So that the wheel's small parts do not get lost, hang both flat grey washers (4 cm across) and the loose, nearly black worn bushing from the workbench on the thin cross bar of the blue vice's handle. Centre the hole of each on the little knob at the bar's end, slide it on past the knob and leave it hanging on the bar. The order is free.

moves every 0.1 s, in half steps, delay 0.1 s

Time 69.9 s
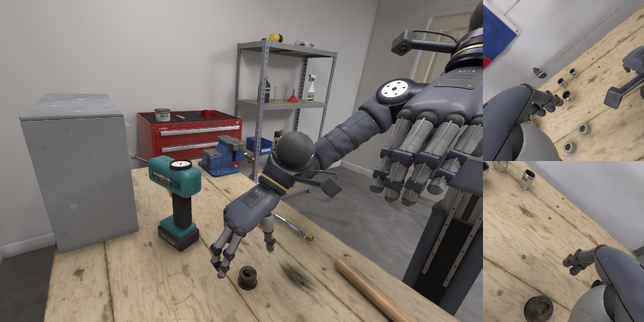C522 R509582330500600500417500445096t515488623i523606624m506604625r490540566l479539560e555568412 L556529313500600500583500556096t515512623i521394624m504394625r487393622l472396602e629490265

hold
hold
hold
hold
hold
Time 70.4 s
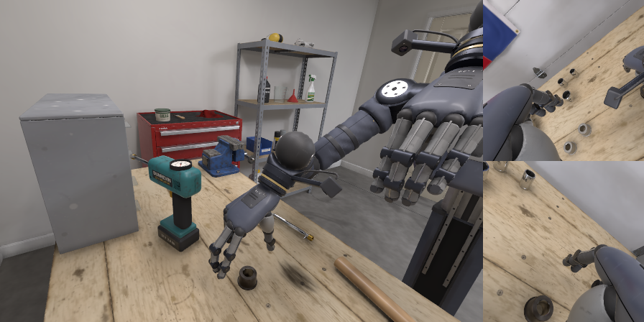C522 R509582330500600500417500445096t515488623i524606624m506606625r490540566l479539560e555568412 L556529313500600500583500556096t515512623i521394624m504394625r487393622l472396602e629490265

R500504500t500501500i500498501m500499500
R504522500t500509501i500487501m500491500
R508540501502498498500t500516501i500485501m500488500
R508546501t500515501i500488500m500488500
R504540500500500500500t500513500i500489500m500488500
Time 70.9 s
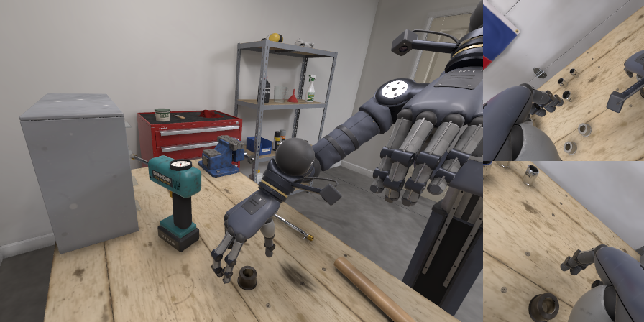C522 R509587330500600500417500444086t515496624i523594626m506599625r490540566l479539560e557569413 L556529313500600500583500556096t515512623i521394624m504394625r487393622l472396602e629490265

R502528500t500506500i500489500m500488500
R500518500t500507500i500495500m500489500
R500510500t500506500i500496500m500495500
Rt500502500i500499500m501500500
Rt500505500i500496500m500499500r500500498l500500498
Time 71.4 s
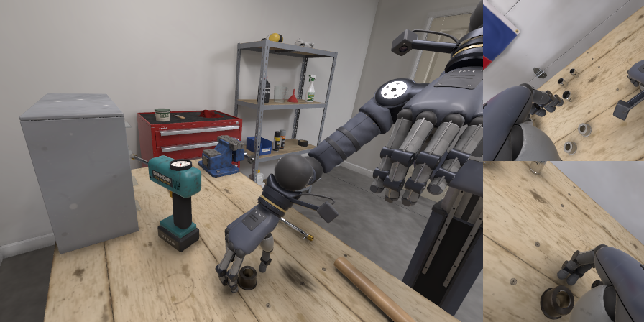C522 R510594330500600500417500444057t515510624i523583625m506582625r490540566l479539560e559572414 L556529313500600500583500556096t515512623i521394624m504394625r487393622l472396602e629490265

Rt500501500i500499500m500499500r500501500l501500500
Rt500506500i500498500m500496500r500500499l500500499
Rt500499500i500501500m500499500r500500501l500500501
Rt500504500i500495500m500495500
Rt500504500m500495500
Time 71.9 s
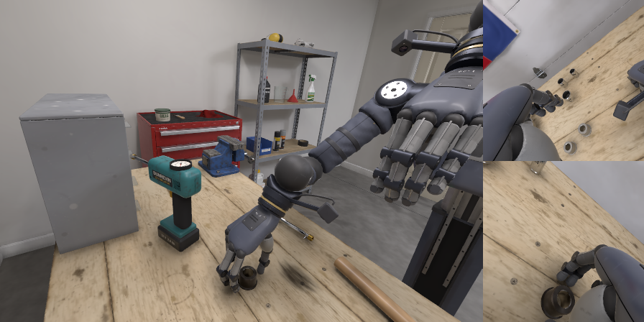C522 R510594330500600500417500444050t515515624i523580625m506581625r490540565l479539559e559572414 L556529313500600500583500556096t515512623i521394624m504394625r487393622l472396602e629490265

Ri500495500m500495500
Rt500504500i500495500m500495500
Rt500504500i500495500m500495500
Ri500495500m500495500
Rt500504500i500495500m500495500
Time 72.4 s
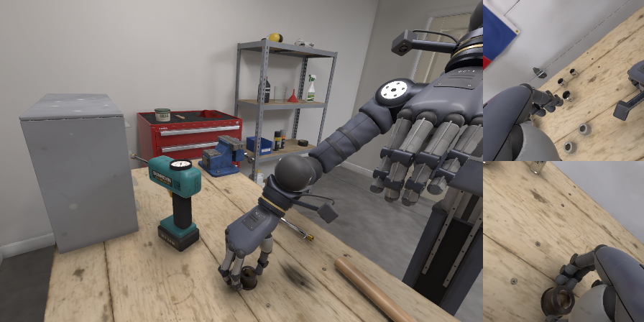C522 R510594330500600500417500444038t515520624i523572626m506573625r490540566l478539560e559572414 L556529313500600500583500556096t515512623i521394624m504394625r487393622l472396602e629490265

Rt500504500i500495500m500495500
Rt500504500i500495500m500495500
Rt499500500i500499500m500499500
Rt500508499i500496499m500497499r500500499l501500499
Rt501517496i499493498m500494497r500500497l501500497
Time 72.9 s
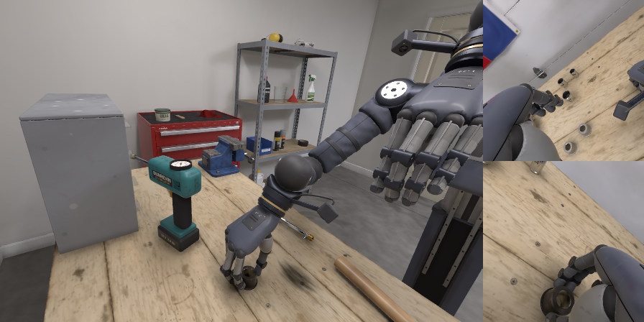C522 R510594330500600500417500444030t515523625i524567626m506568626r490540566l478539560e559572414 L556529313500600500583500556096t515512623i521394624m504394625r487393622l472396602e629490265

Rt502523494i499490497m500490496
Rt502521494r500500497
R500494500t502522494i498488497m500489497r500500497l501501497
R500488500
R500478500m499489496r500500497
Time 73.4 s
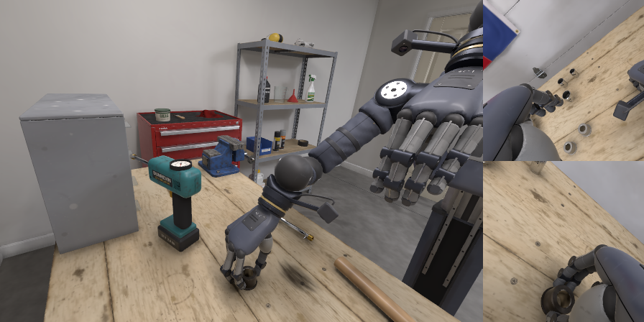C522 R510593330500600500417500444027t515525624i524566626m506567625r490540561l479539555e559571414 L556529313500600500583500556096t515512623i521394624m504394625r487393622l472396602e629490265

R500472500r500500497l500500498
R500464500
R500460500r500501498l500500498
R500466500
hold
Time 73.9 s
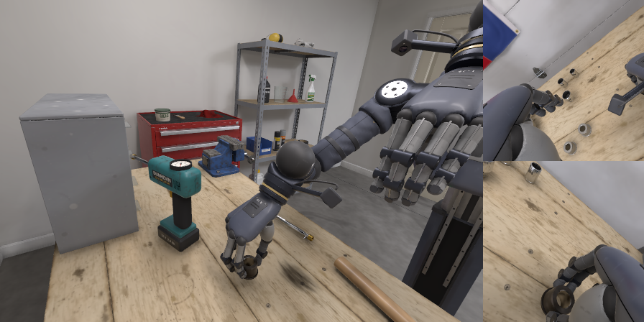C522 R510585330500600500417500444026t515525624i524566626m505566625r491540558l479540553e556569413 L556529313500600500583500556096t515512623i521394624m504394625r487393622l472396602e629490265

Rr499501499l500501499
hold
hold
Rr500501499l500501499
hold
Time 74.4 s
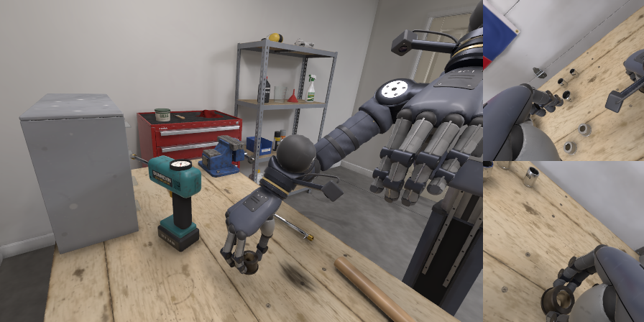C522 R510584330500600500417500444026t515525624i524566626m505566625r490541557l479541552e556569413 L556529313500600500583500556096t515512623i521394624m504394625r487393622l472396602e629490265

hold
hold
hold
hold
hold
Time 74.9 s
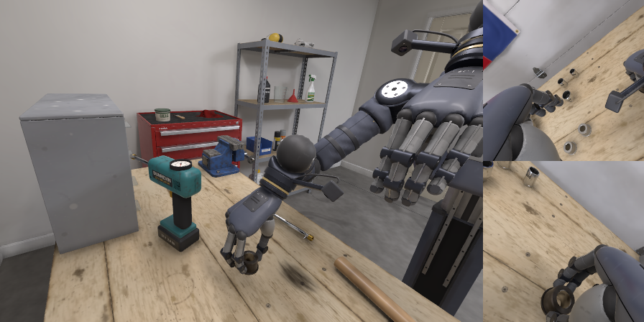C522 R510584330500600500417500444026t515525624i524566626m505566625r490542556l478542551e556569413 L556529313500600500583500556096t515512623i521394624m504394625r487393622l472396602e629490265

R500496504502500502500
R505486524509500505500
R508474547515500510500
R513474575522500515500
R516480595529500519500
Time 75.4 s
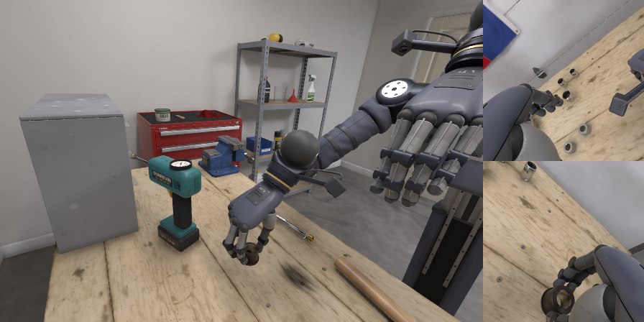C522 R510581335496600506417500444026t515525624i524566626m505566625r490542556l478542551e555568415 L556529313500600500583500556096t515512623i521394624m504394625r487393622l472396602e629490265

R517488603531500520500e493484573
R517492605533500520500
R517498607533500520500
R517500605533500520500
R517504605533500520500
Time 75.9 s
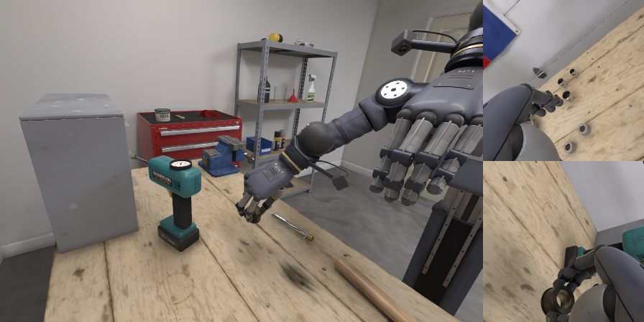C522 R514578367476590536417500444026t515525624i524566626m505566625r490542556l478542551e555563440 L556529313500600500583500556096t515512623i521394624m504394625r487393622l472396602e629490265

R517506607533500520500
R517506607531500520500
R517508605531500520500
R517510605533500520500
R515510605533500520500
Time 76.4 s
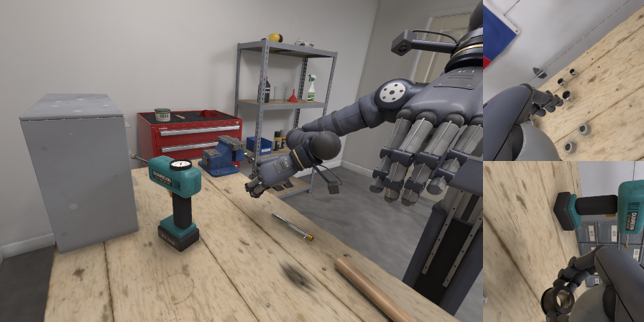C522 R518579397460570559417500444026t515525624i524566626m505566625r490542556l478542551e561554463 L556529313500600500583500556096t515512623i521394624m504394625r487393622l472396602e629490265

R515512605531502520500i498488496m501491497r500501499
R517514605531502520500
R517514605531500520500
R517514605531500520500
R517516607533502520500
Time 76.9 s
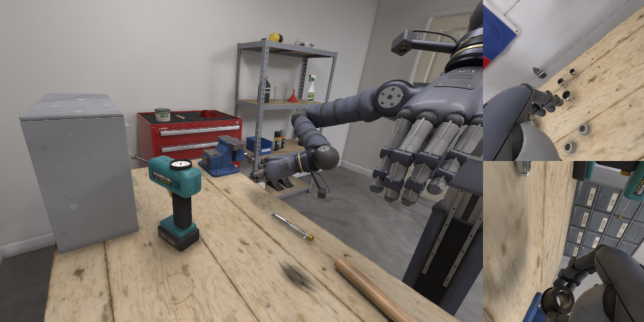C522 R522582426449541576417500444027t515525624i524566625m506567625r490543556l478542551e568535481 L556529313500600500583500556096t515512623i521394624m504394625r487393622l472396602e629490265

R517518607533502520500
R517520607531500520500
R519522602529500519500
R519520584526502515500
R514518561520502512500
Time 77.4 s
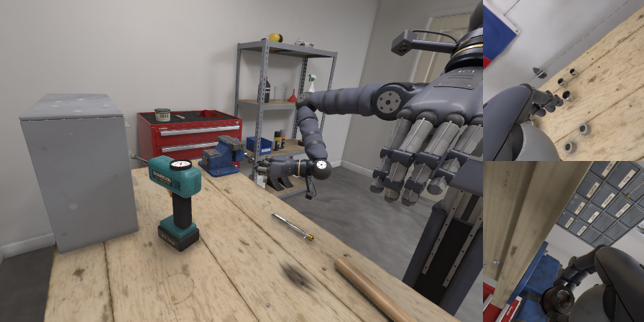C522 R526585453444511582417500444027t515525624i524566625m506567625r490543556l478542551e571525486 L556529313500600500583500556096t515512623i521394624m504394625r487393622l472396602e629490265

R508510531511500507500
R503504510
R500500500500502500500
hold
hold
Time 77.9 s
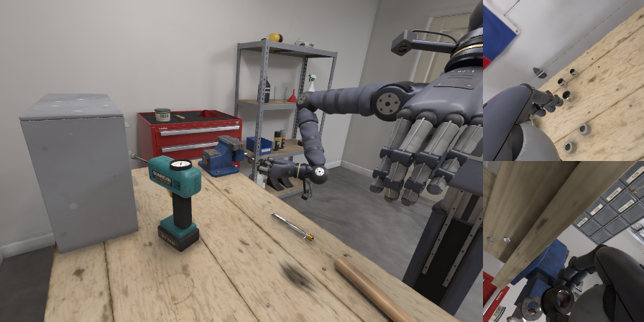C522 R528587461444500583417500444027t515525624i524566625m506567625r490543556l478542551e571525486 L556529313500600500583500556096t515512623i521394624m504394625r487393622l472396602e629490265

hold
R500498502
R490498515
R480500531
R476500535
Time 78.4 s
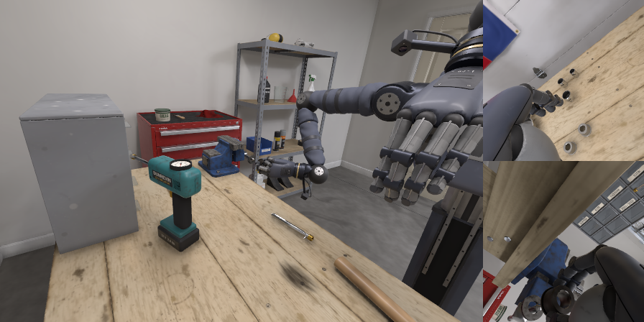C522 R527587462445500583417500445027t515525624i524566625m506567625r490543556l478542551e571524486 L556529313500600500583500556096t515512623i521394624m504394625r487393622l472396602e629490265

R478500533
R480500531
R481500529
R481498529
R481498529
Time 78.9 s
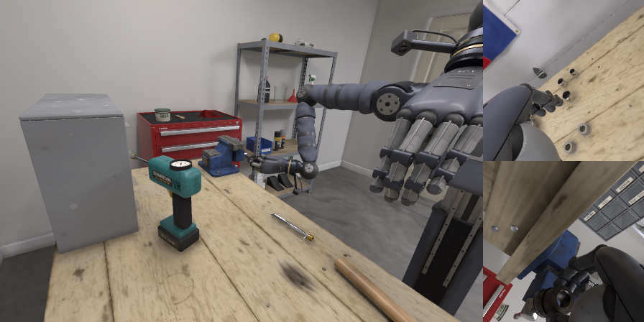C522 R521588472445500583417500445027t515525624i524566625m506567625r490543556l478542551e570517486 L556529313500600500583500556096t515512623i521394624m504394625r487393622l472396602e629490265

R483500526
R487502524
R492502515
R495504507
R498502502
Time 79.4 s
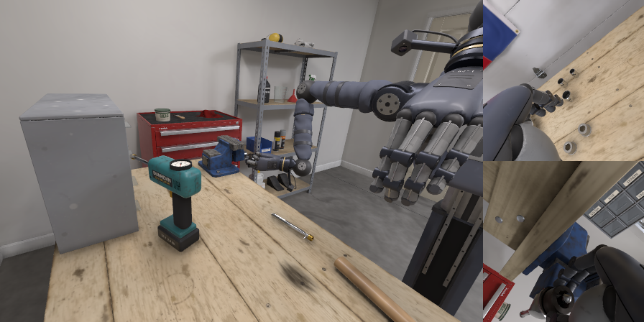C522 R517588478445500583417500445027t515525624i524566625m506567625r490543556l478542551e570515486 L556529313500600500583500556096t515512623i521394624m504394625r487393622l472396602e629490265

hold
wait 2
Rt501512497i499494498m500495498
Rt499500500i500499500m500499500
R502500498t500498500i500501500m500501500
Rt500497500i500503500m500503500
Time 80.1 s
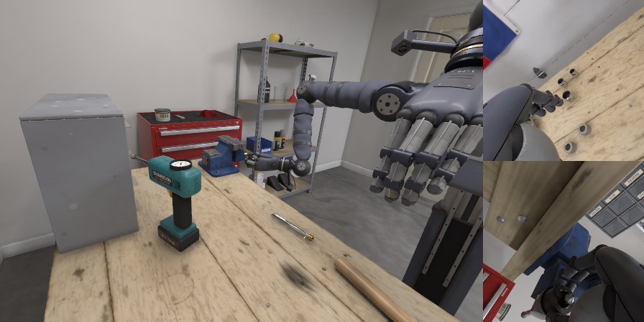C522 R517588478445500583417500445029t515523625i524567626m506567625r490543556l478542551e570515486 L556529313500600500583500556096t515512623i521394624m504394625r487393622l472396602e629490265

Rt500497500i500504500m500504500
Rt500493500i500509500m500508500r500499502l500499501
Rt500491500i500512500m500511500r500498506l501498505
Rr500499504l500499504
Rr500497504l501498504
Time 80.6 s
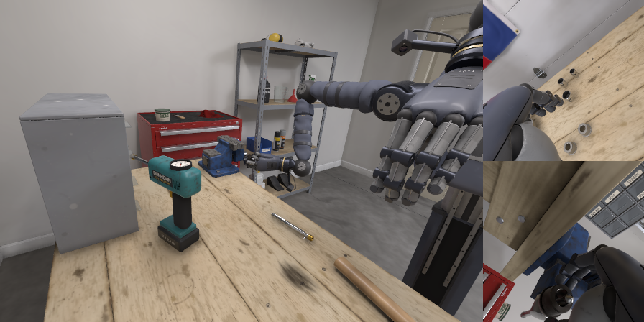C522 R517588478445500583417500445048t515515625i524578626m506577625r490541559l479540553e570515486 L556529313500600500583500556096t515512623i521394624m504394625r487393622l472396602e629490265

Rt500499500i500501500r500499505l500499504
Rl501499504
hold
Rr500500502
Rl500500501
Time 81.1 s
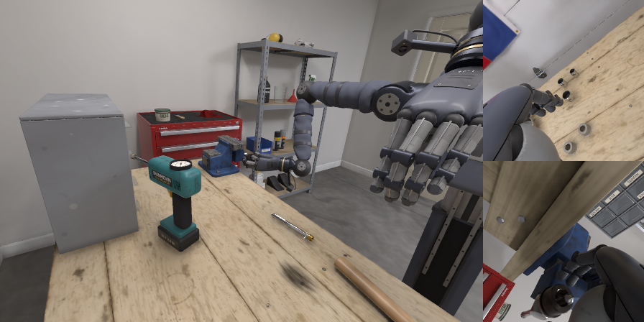C522 R517588478445500583417500445053t515513625i524581626m506580625r490540565l479539559e570515486 L556529313500600500583500556096t515512623i521394624m504394625r487393622l472396602e629490265

R503498496
R507496491
R514496480
R524498465
R536500445
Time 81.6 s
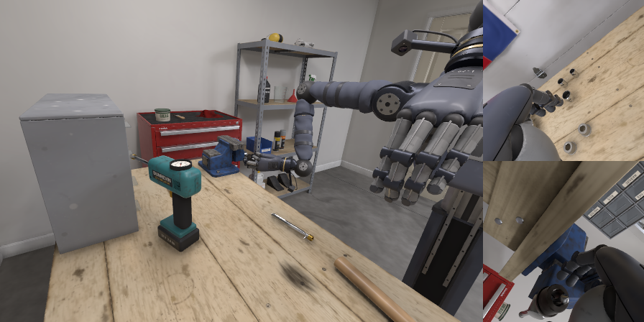C522 R519588475445500583417500445053t515513625i524581626m506580625r490540566l479539560e570516486 L556529313500600500583500556096t515512623i521394624m504394625r487393622l472396602e629490265

R546500430
R546498430
R539498443
R526500463
R510500485
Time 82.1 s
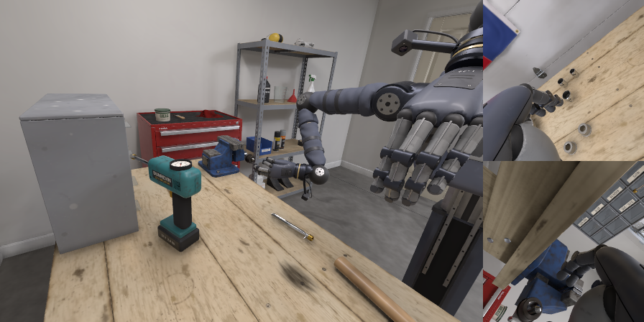C522 R530588458445500583417500445053t515513625i524581626m506580625r490540566l479539560e572529486 L556529313500600500583500556096t515512623i521394624m504394625r487393622l472396602e629490265

hold
R500500500
hold
hold
hold
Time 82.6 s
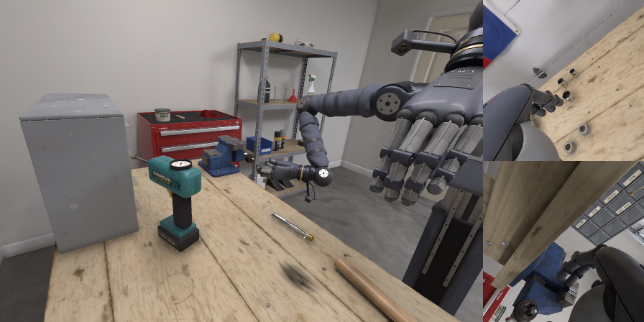C522 R531588457445500583417500445053t515513625i524581626m506580625r490540566l479539560e572529486 L556529313500600500583500556096t515512623i521394624m504394625r487393622l472396602e629490265

hold
hold
hold
hold
hold
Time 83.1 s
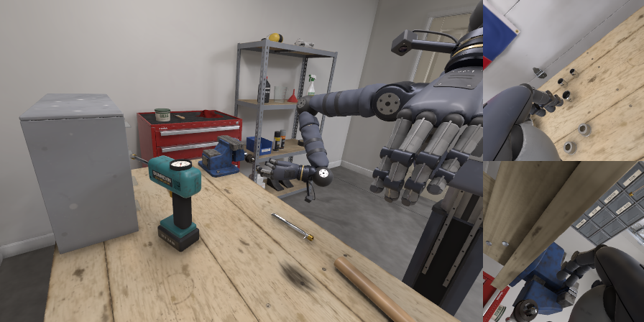C522 R531588457445500583417500445053t515513625i524581626m506580625r490540566l479539560e572529486 L556529313500600500583500556096t515512623i521394624m504394625r487393622l472396602e629490265

hold
hold
hold
hold
hold
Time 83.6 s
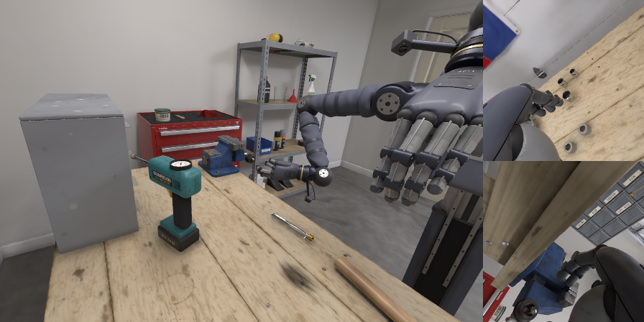C522 R531588457445500583417500445053t515513625i524581626m506580625r490540566l479539560e572529486 L556529313500600500583500556096t515512623i521394624m504394625r487393622l472396602e629490265

hold
hold
hold
hold
hold
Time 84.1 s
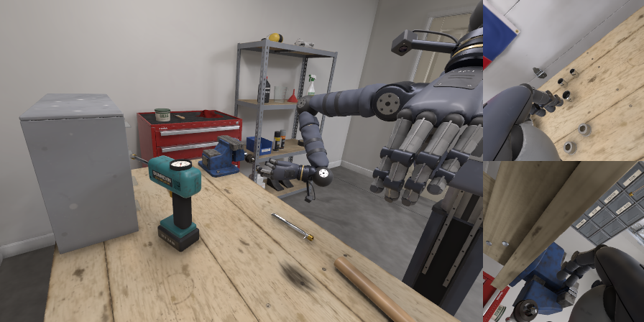C522 R531588457445500583417500445053t515513625i524581626m506580625r490540566l479539560e572529486 L556529313500600500583500556096t515512623i521394624m504394625r487393622l472396602e629490265

hold
hold
hold
